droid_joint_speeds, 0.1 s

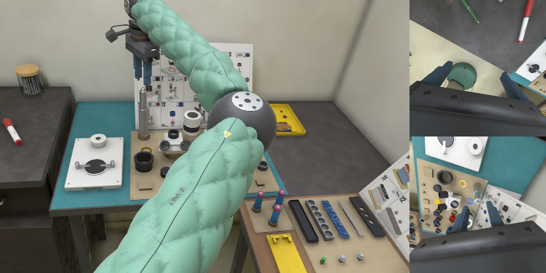R joints 98 26 -89 61 94 -96 -97, 1004 -179 222, 0 0 -100, 73 69 0, 40. L joints 90 53 -71 117 -82 106 -85, 671 239 255, 0 0 -100, 50 -87 0, 110. Torso joints 562. Camera 117 -381 680, 81 0 -59, 7 -99 10

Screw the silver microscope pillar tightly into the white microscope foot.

[-0.02, 0.00, 0.00, 0.00, -0.01, 0.01, 0.00, 0.64, 0.00, 0.00, 0.00, 0.00, 0.00, 0.00, 0.00, 0.00, 0.000]
